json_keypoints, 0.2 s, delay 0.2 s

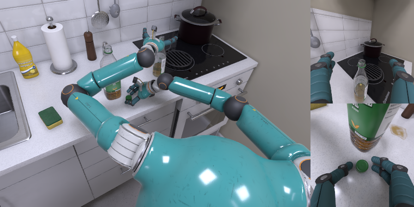R 445 372 21, 11 73 -68, 99 1 17, 43, tips 0 -31 145, 12 29 147, -12 30 147. L 629 277 270, 99 -4 -10, -4 -100 -1, 126, tips 0 75 145, 12 -74 147, -12 -74 147. Camera -249 137 736, 69 10 -72, 21 -97 7
{"right": {"points": [431.7, 284.9, 102.6, 413.5, 371.6, 15.6, 475.7, 372.5, 26.5], "thumb": [0.0, -30.9, 145.3], "index": [11.5, 29.2, 146.5], "middle": [-11.5, 29.7, 146.5]}, "left": {"points": [510.0, 281.8, 282.5, 626.4, 204.2, 269.7, 632.1, 350.2, 270.9], "thumb": [0.0, 74.8, 145.1], "index": [11.5, -74.2, 147.0], "middle": [-11.5, -74.1, 146.6]}}

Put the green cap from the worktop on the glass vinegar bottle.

{"right": {"points": [431.7, 284.8, 102.8, 416.2, 371.5, 16.3, 473.4, 372.3, 26.3], "thumb": [0.0, -27.0, 146.3], "index": [11.5, 29.8, 146.5], "middle": [-11.5, 26.9, 147.5]}, "left": {"points": [510.0, 281.9, 282.5, 626.4, 204.4, 269.6, 632.1, 350.4, 270.8], "thumb": [0.0, 74.7, 145.1], "index": [11.5, -74.7, 146.7]}}
